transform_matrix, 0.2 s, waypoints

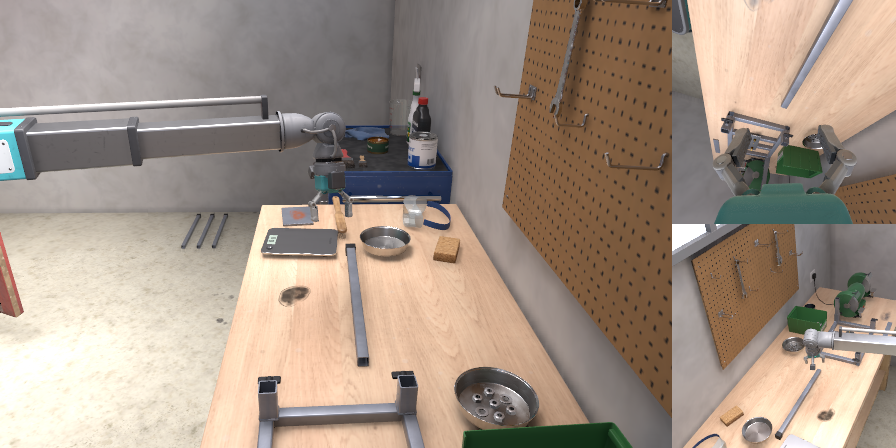R 934 162 254, 5 -26 -96, 90 42 -6, 70. Camera 911 -878 728, 3 91 -42, 100 -3 0
matrix: -0.424 0.904 0.054 0.934 0.869 0.423 -0.257 0.162 -0.255 -0.063 -0.965 0.254; gripper: 0.070

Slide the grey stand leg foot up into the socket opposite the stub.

matrix: -0.276 0.960 0.039 0.956 0.918 0.275 -0.285 0.188 -0.284 -0.043 -0.958 0.256
